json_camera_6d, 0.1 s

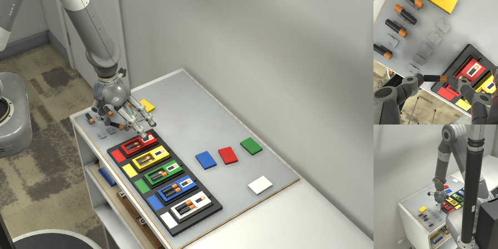R -226 -6 1696, 6 73 68, 92 22 -31, 46, tips 0 -36 176, 30 113 165, 0 34 178, -30 114 166. Base. Camera 1248, -2 -72 -69
{"arm": {"position": [-0.226, -0.006, 1.696], "rotation": [0.379, -0.648, 0.661, 0.924, 0.222, -0.312], "gripper": 0.046, "thumb": [0.000, -0.036, 0.176], "index": [0.030, 0.113, 0.165], "middle": [0.000, 0.034, 0.178], "ring": [-0.030, 0.114, 0.166]}, "base": [0.000, 0.000, 0.000]}

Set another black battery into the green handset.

{"arm": {"position": [-0.195, 0.021, 1.667], "rotation": [0.169, -0.683, 0.711, 0.984, 0.076, -0.162], "gripper": 0.032, "thumb": [0.000, -0.033, 0.175], "index": [0.030, 0.113, 0.165], "middle": [0.000, 0.029, 0.177], "ring": [-0.030, 0.114, 0.166]}, "base": [0.000, 0.000, 0.000]}
